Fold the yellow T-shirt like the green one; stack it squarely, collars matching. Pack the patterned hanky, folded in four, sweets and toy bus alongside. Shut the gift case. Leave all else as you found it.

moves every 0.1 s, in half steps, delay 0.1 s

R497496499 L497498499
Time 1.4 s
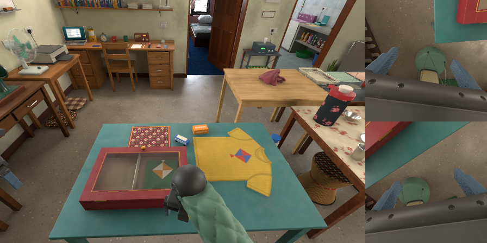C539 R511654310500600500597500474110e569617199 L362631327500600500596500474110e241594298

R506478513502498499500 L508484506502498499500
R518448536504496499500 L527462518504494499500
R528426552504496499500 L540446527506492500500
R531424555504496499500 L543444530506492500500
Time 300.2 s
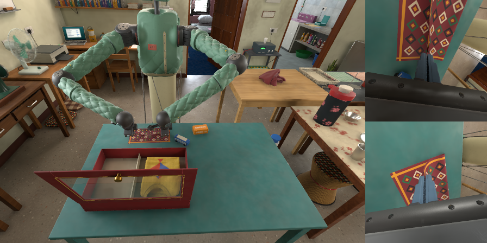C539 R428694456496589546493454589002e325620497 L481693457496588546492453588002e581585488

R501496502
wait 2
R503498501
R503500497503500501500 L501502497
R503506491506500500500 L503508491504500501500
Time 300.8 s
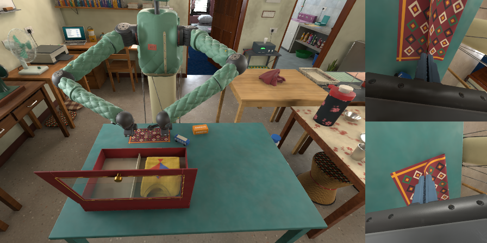C539 R428695455496589546493454588002e325620497 L481693457496589546492454588002e581585488

R504512486509500501500 L503514484507500502500
R503514484509498501500 L505518482509500501500
R504512486506498500500 L505516482507500502500
R503510489506500500500 L502512487506500500500
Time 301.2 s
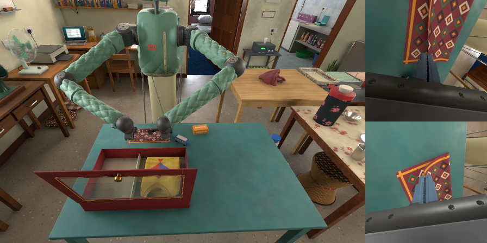C539 R428697452495586551492449586002e328622495 L481697454496586551492449586002e579589487

R501508491506500500500 L501510491504500501500
R501506491504500501500 L501510491504500501500
R502504493503500501500 L504506492
R503502497 L503502497502500499500
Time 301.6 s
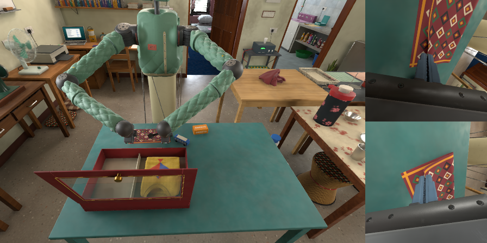C539 R428699450495584554493446584002e331623494 L481700451495584554493446584002e576592486

hold
hold
hold
hold
R501496502500500500505 L501498502500500500510
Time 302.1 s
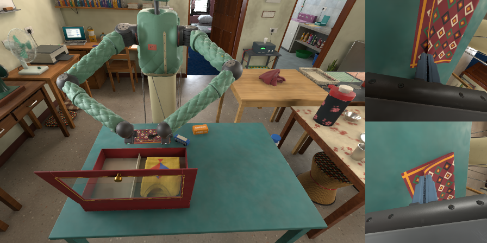C539 R429700449495584554493445583002e332623493 L482700451495584554493445584002e576593486

R501496502502500499508 L501498502500500500508
L501496502
R501496502500500500504 L503496501500500500511
hold
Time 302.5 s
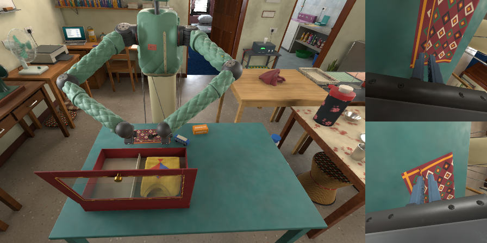C539 R428700449495583555492445583013e332624493 L481700451495584554493445583009e576593486

R503494501 L503496501
R503490497 L501490497501502502500
R502484493 L500484494e483502493
R501482491 L501482491500500500500
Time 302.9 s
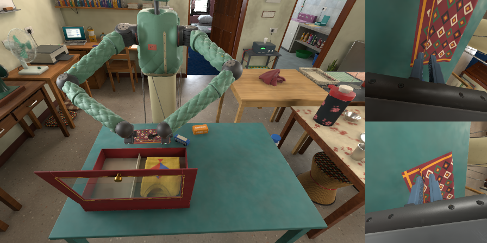C539 R429698448495583555493445583013e332623493 L482698450495583555494445583013e575592486

R501482491 L501480491
R501480491 L501480491
R501478491 L501480491
R503478489 L503478489
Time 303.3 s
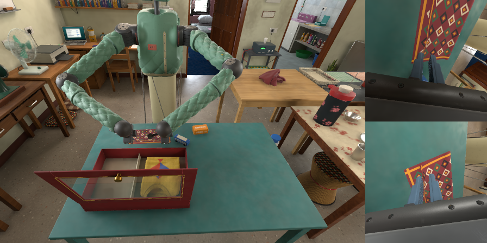C539 R429695446495583555493445583013e333621492 L482695447495584555493445583013e575590485

R502474487 L502474487
R502472487 L502472487
R503470489498500501500 L503470489498500501500e485496492
R501466497489500499500 L505460496489500499500e502476499
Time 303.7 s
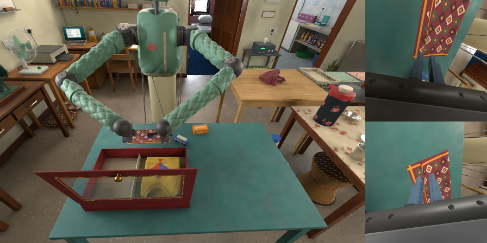C539 R429690443495584555493445583013e333619491 L482690444495584554493445583013e575588485

R499456509480500498500 L508448506480500498500e516458505
R495450516477500499500 L510440511477500499500e524452509
R497454518477502499500 L510444511477500499500
R499472511485502499500 L509464508
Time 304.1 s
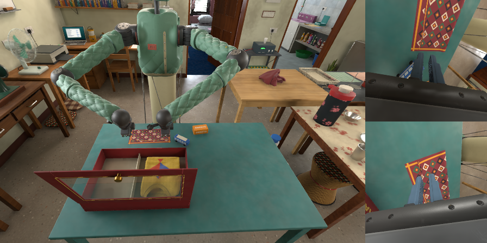C539 R428682445496590543492457590013e328615493 L483680445496590543493457590013e580579487

R501490502496500499500 L503488503496500499500
L502500499
hold
R503498503498500501496 L501498504498500501497
